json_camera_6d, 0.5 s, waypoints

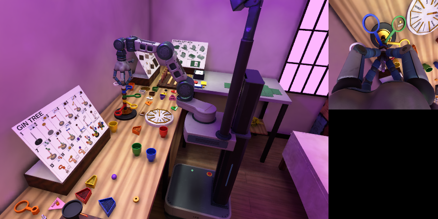R -284 -186 1346, -4 86 51, 11 51 -85, 25, tips 0 -22 155, 22 0 156, 0 22 156, -22 0 156. Base. Camera 802, 4 -86 -51
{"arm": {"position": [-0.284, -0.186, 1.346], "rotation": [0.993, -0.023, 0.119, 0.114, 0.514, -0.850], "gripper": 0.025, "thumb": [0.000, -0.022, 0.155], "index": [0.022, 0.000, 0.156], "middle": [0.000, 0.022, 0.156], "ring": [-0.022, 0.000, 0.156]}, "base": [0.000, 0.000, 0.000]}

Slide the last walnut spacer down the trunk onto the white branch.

{"arm": {"position": [-0.284, -0.184, 1.347], "rotation": [0.993, -0.023, 0.119, 0.114, 0.515, -0.850], "gripper": 0.023, "thumb": [0.000, -0.023, 0.156], "index": [0.023, 0.000, 0.156], "middle": [0.000, 0.023, 0.156], "ring": [-0.022, 0.000, 0.156]}, "base": [0.000, 0.000, -0.001]}
